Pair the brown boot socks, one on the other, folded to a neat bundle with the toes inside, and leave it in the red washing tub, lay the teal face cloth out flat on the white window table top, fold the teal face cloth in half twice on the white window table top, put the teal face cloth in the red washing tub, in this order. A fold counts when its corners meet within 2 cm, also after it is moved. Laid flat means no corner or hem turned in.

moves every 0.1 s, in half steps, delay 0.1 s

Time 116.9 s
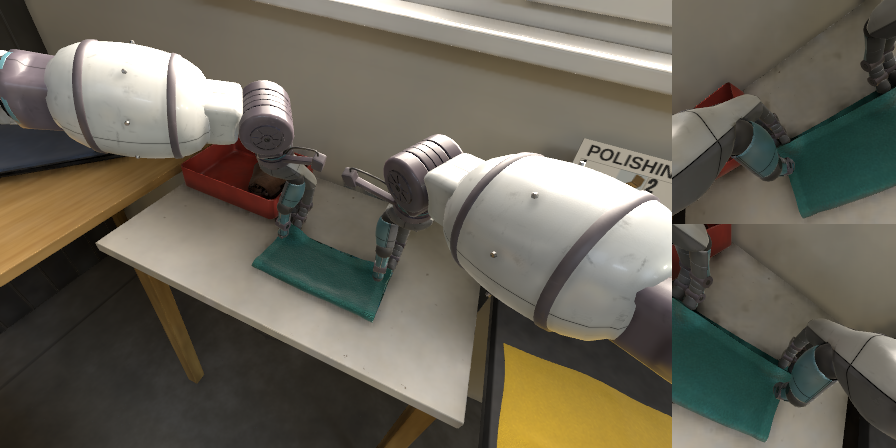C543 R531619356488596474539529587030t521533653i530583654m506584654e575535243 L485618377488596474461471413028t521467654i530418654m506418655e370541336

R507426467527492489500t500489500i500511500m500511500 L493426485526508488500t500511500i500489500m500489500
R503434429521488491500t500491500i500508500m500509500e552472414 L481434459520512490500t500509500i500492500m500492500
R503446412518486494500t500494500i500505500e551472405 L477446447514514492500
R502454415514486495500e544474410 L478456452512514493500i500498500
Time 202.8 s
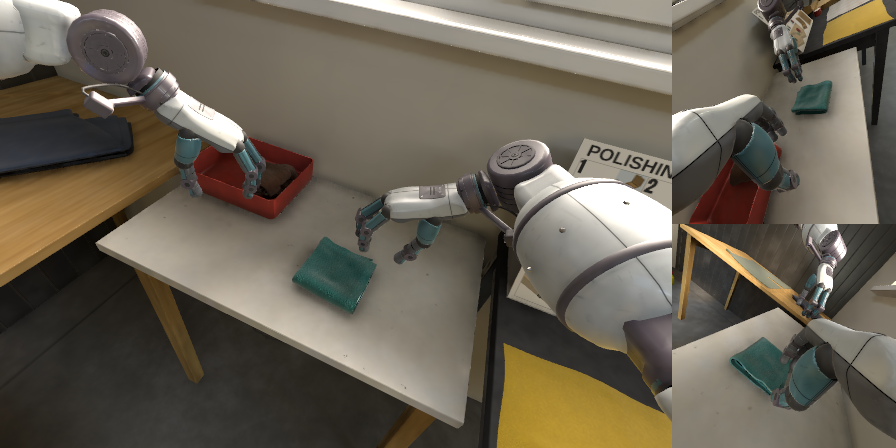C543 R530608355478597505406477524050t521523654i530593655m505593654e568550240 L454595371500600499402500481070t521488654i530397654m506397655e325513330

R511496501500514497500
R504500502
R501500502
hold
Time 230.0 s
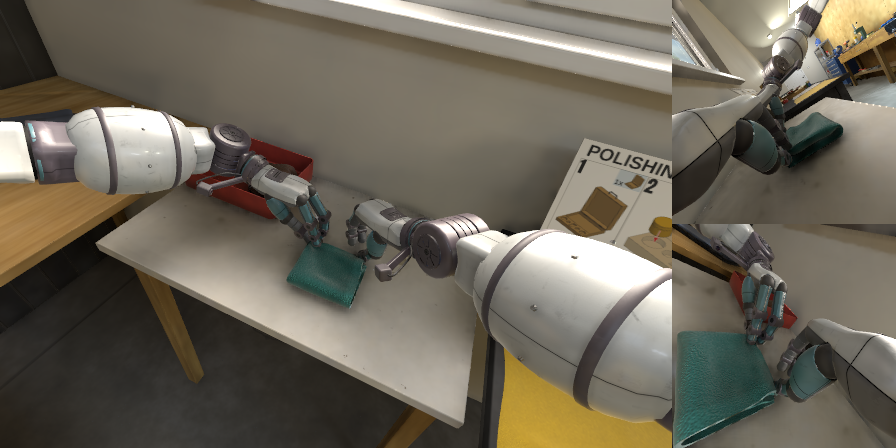C543 R521622370486595529460468586016t521539654i530575655m505575655e579537234 L497621371551582474426557536000t520453653i529433656m505438655e373560327

R513476500511486507500t500501500e497542467
R514478495513484507500t500503499e490568455
R514482492515482509500
R517480492515480509500
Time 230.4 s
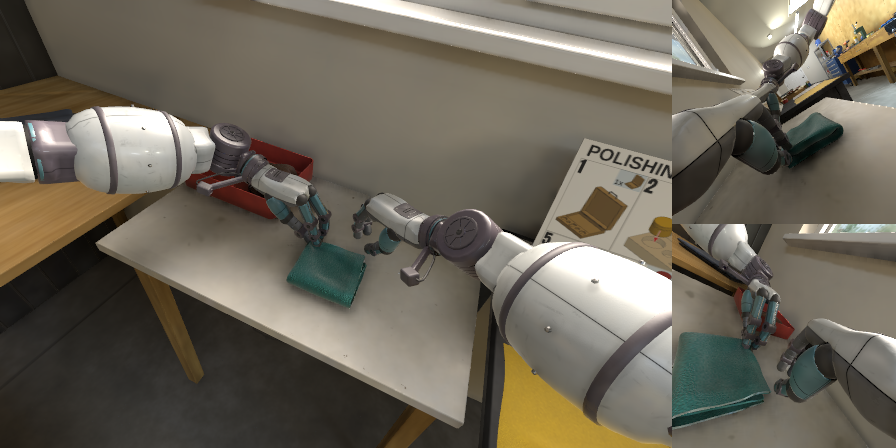C543 R524617370478591535453459578015t521540654i530575655m505575655e579543228 L497621371551582474426557536000t520453653i529433656m505438655e373560327

R517480492515480509500
R512488496511488507500
R503498498
hold
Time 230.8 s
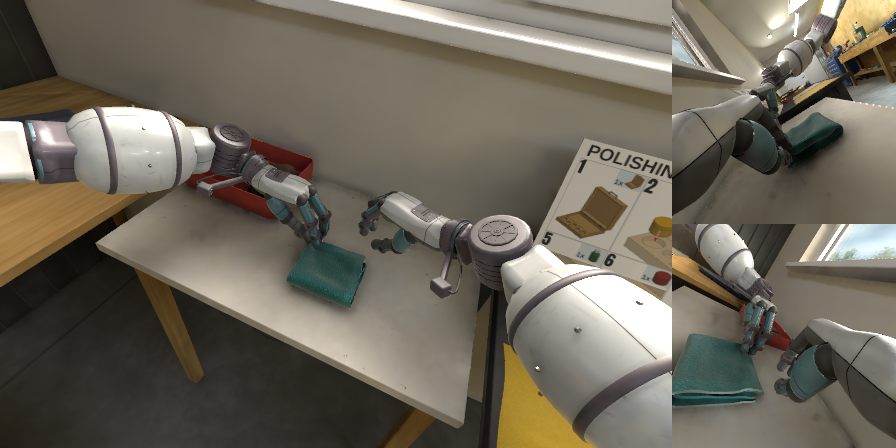C543 R527614369469586540447450568014t522541653i530575655m505575655e574556222 L497621371551582474426557536000t520453653i529433656m505438655e373560327

hold
L501494494501504502500
L501490489502508503500
L500490487503510500500
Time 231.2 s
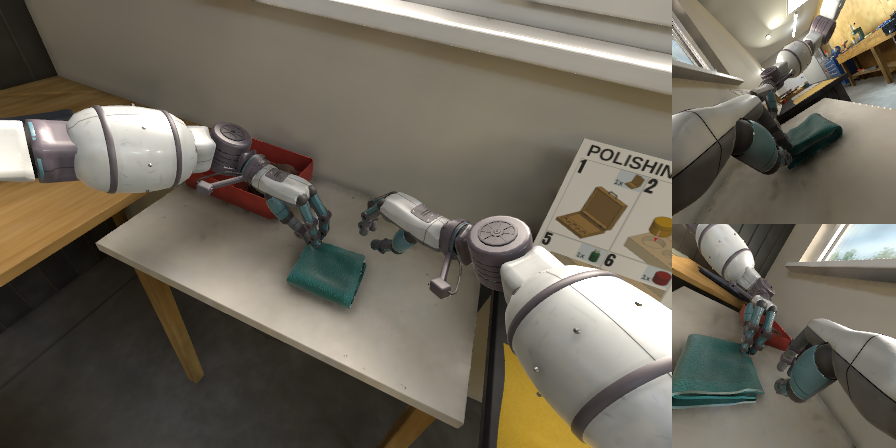C543 R526614369469586540447450569014t522541653i530575655m505575655e574557222 L497620370550583474426556537000t520453653i529433656m505438655e373560327

L500498487500510500500
L500504487500508500500
L503506490500506500500
hold
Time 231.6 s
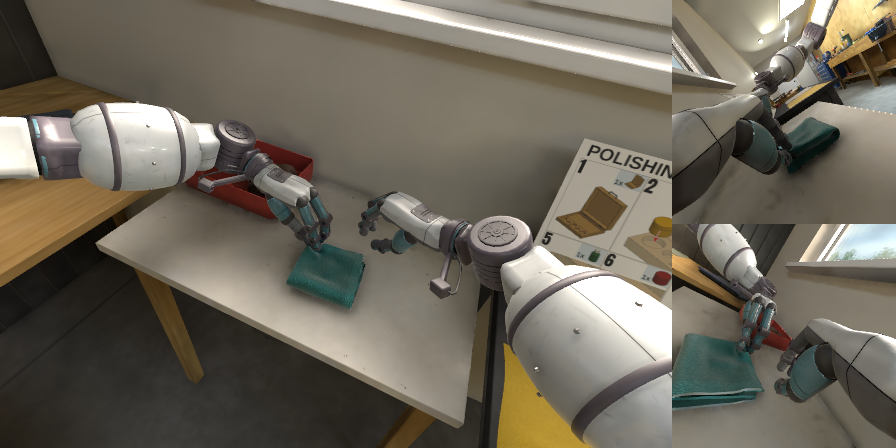C543 R526614369469586540447450569014t522541653i530575655m505575655e574556221 L497620367548583472429556543000t520453653i529433656m505438655e374559328

hold
hold
R486510505491510495500 L503500498501500502500
R473520511484520489500 L505500496501500504500
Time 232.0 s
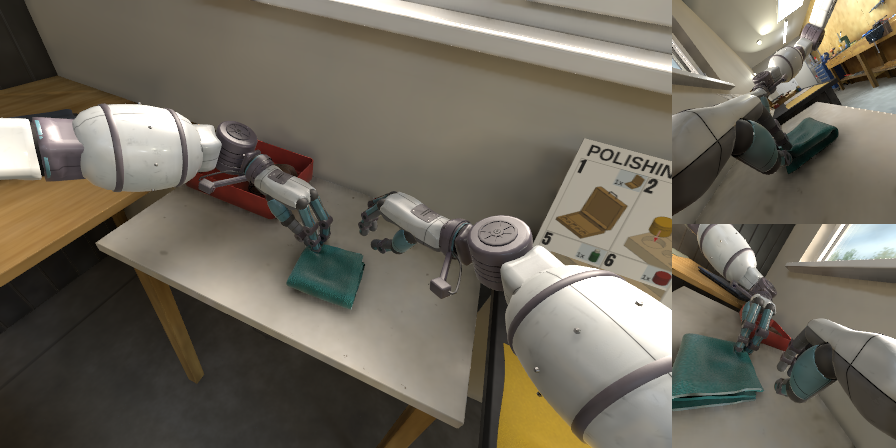C543 R526614369470587539448451570014t522541653i530575655m505575655e574556222 L497620367548583471429556543000t520453653i529433656m505438655e375559328

R471520512485520491500 L505498496501500504500
R479520509487516493500 L503502498502500503500
R482518506489514493500 L505502496502500503500
R488514504489514493500e509418551 L504502499
